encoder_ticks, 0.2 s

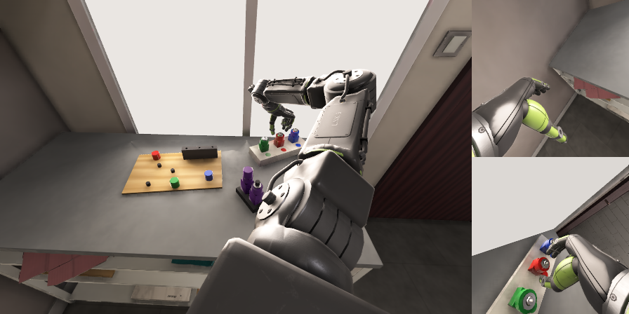R joints 31 102 -54 75 68 -82 107, 213 -774 119, -4 -2 -100, -56 -82 4, 48, tips 15 15 124, 24 77 125, 6 78 126, -10 42 59, -22 40 53. L joints 67 18 -40 93 33 -105 40, 580 111 232, 0 0 -100, -100 0 0, 96, tips 15 12 123, 21 -106 124, 4 -106 125, -13 -107 122, -28 -104 102. Torso joints 374. Base. Head -63 41. Camera 60 -78 570, 35 -67 -66, -89 -46 0
2403,3209,1430,2900,2816,1119,3268,48,15,15,124,24,77,125,6,78,126,-10,42,59,-22,40,53,2806,2252,1597,3104,2419,858,2503,96,15,12,123,21,-106,124,4,-106,125,-13,-107,122,-28,-104,102,374,0,0,2048,1337,2517

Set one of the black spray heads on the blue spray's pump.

2412,3187,1504,2948,2780,1025,3290,49,15,14,124,24,78,125,6,79,126,-10,41,63,-21,39,57,2807,2251,1597,3102,2419,859,2502,96,15,12,123,21,-106,124,4,-106,125,-13,-107,122,-28,-104,102,374,0,0,2048,1338,2517
